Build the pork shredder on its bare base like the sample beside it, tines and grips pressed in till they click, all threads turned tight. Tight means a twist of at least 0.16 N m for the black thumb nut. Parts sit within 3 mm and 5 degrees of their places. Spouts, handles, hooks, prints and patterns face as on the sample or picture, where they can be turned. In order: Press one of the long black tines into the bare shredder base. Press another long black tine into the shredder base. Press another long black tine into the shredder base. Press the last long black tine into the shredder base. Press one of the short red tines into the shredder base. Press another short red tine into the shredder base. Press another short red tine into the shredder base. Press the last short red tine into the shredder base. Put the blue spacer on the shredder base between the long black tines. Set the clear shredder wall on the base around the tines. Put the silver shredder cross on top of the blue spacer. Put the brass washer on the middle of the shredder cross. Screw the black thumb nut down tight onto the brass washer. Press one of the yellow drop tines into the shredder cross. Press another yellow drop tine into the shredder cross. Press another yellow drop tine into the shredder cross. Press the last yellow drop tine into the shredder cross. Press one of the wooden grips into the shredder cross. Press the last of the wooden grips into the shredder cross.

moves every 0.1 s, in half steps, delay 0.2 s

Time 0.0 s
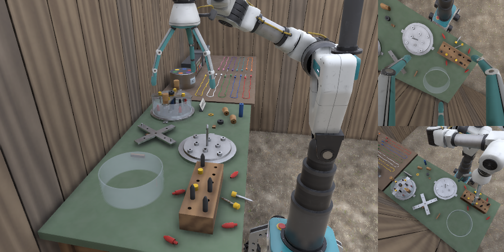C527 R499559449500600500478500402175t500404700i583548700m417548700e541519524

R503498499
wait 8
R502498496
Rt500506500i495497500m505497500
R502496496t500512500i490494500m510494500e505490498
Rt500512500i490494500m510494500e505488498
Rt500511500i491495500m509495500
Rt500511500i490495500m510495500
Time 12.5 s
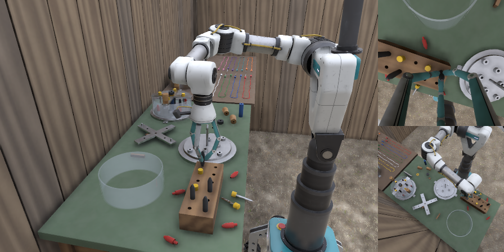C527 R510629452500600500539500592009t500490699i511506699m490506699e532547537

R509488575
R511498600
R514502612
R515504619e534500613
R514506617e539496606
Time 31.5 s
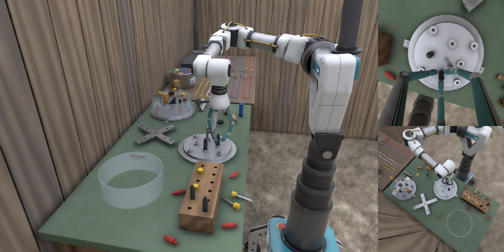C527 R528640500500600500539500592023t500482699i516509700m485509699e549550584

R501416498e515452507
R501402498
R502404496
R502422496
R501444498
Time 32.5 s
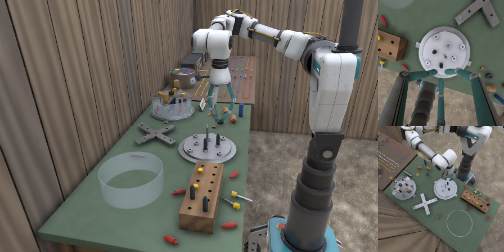C527 R528616500500600500539500592023t500482699i516509700m485509699e553537585

B501509508
B502523522
B504538536
B504550547
B504557553
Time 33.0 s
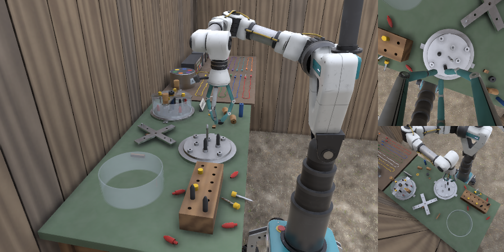C527 R526616493500600499535501594023t500482699i516509700m485509699e548537578

B504557553
B504550548
B504537538
B502522524
B501507510
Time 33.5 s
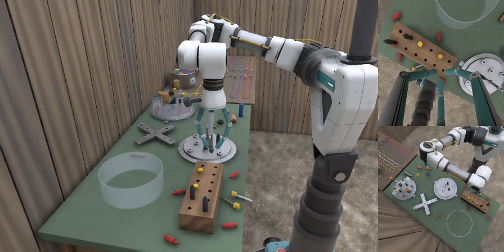C527 R518616442500600502517498598023t500482699i515509700m485509699e524537534

hold
hold
hold
hold
hold
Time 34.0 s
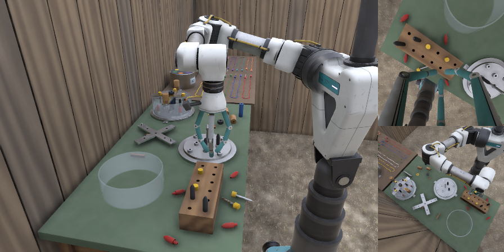C527 R517616440500600500515500599023t500482699i515509700m485509699e520537528

hold
hold
hold
hold
R502488496 B500500500
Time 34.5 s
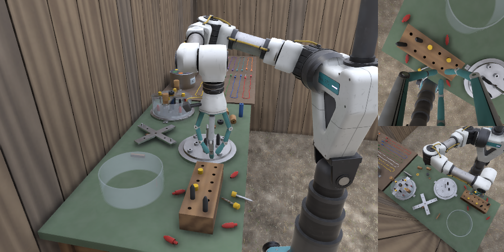C527 R517616437500600501515499599023t500482699i515509700m485509699e520537525

R498478490
R488478474500502500500
R478488457500504500500
R466500436500506500500
R456508420500506500500
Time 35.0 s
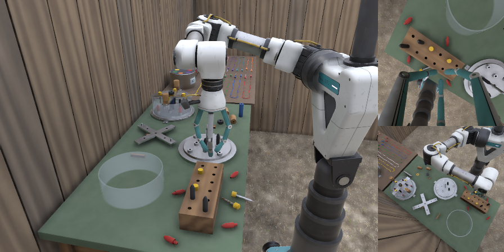C527 R516613436500600500515500599023t500482699i515509700m485509699e520536524

R449514410499508502500
R450516408499508502500
R456516420499508502500
R464518435
R477522459
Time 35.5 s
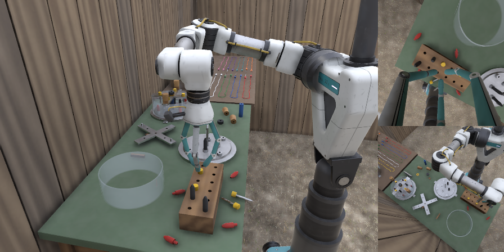C527 R505616418500600500521499598023t500482699i515509700m485509699e514538508

R490526478499502502500
R497518492
hold
hold
hold
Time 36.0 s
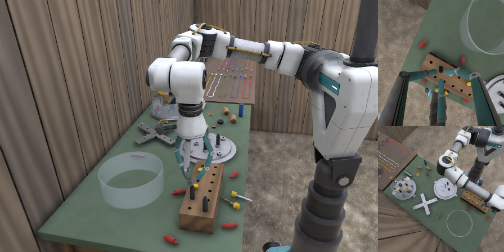C527 R501620411500600500523500597023t500482699i515509700m485509699e512541499

R504516497
R504532497
R504548497e496524500
R504548497e496524500
R504542497e497516501
R503532499e497516501
